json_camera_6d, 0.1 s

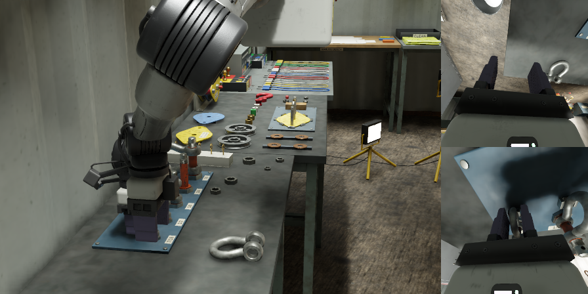R -192 182 1279, 1 95 30, 21 -30 93, 25. L -121 140 984, 1 95 31, 19 -31 93, 58. Base. Camera 597, -2 -95 -31
{"right": {"position": [-0.192, 0.182, 1.279], "rotation": [-0.977, -0.054, 0.206, 0.212, -0.298, 0.931], "gripper": 0.025}, "left": {"position": [-0.121, 0.140, 0.984], "rotation": [-0.982, -0.046, 0.183, 0.188, -0.310, 0.932], "gripper": 0.058}, "base": [0.000, 0.000, 0.000]}

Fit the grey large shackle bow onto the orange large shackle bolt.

{"right": {"position": [-0.193, 0.182, 1.279], "rotation": [-0.977, -0.053, 0.206, 0.213, -0.300, 0.930], "gripper": 0.033}, "left": {"position": [-0.121, 0.140, 0.984], "rotation": [-0.982, -0.045, 0.183, 0.188, -0.310, 0.932], "gripper": 0.058}, "base": [0.000, 0.000, 0.000]}
